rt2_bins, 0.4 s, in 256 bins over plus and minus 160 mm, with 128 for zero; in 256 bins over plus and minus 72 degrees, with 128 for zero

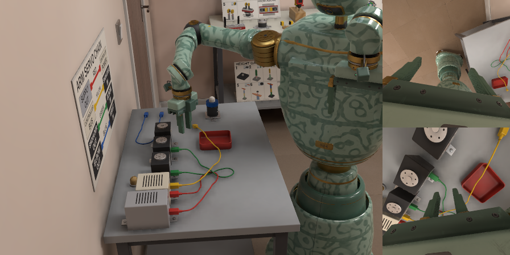R 324 -446 115, -1 1 -100, -100 9 1, 30. L 437 145 347, 0 0 -100, 0 -100 0, 110. Base. Camera 1422 344 829, -73 -50 -47, -54 84 -6

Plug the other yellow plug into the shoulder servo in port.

0 59 97 128 128 128 100 186 128 128 128 128 128 128 0 128 128 128
